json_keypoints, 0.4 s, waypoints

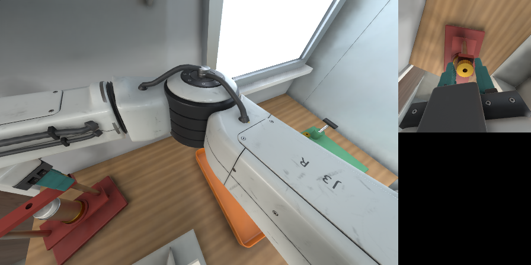R 641 513 228, 0 0 -100, -47 -88 0, 38. Base. Head -6 54. Camera 515 188 550, 58 -6 -81, -10 -99 0
{"arm": {"points": [640.6, 513.2, 347.8, 654.4, 538.3, 227.7, 627.0, 487.3, 227.9]}, "base": [0.0, 0.0, 0.000], "head": [-0.101, 0.949]}

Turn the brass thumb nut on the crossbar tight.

{"arm": {"points": [640.1, 512.9, 348.1, 628.5, 539.3, 228.1, 652.1, 486.4, 228.1]}, "base": [0.2, -0.1, 0.000]}
